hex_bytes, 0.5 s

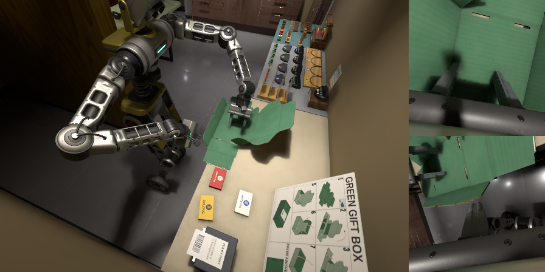R -16 676 540, 48 76 44, -29 61 -73, 0. L 183 737 657, -14 92 -37, -93 0 37, 60. Base. Camera 1574, 1 78 63, 100 -2 0

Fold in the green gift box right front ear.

78B8909EE80B8047F9FFA80080080080080080073C800800800
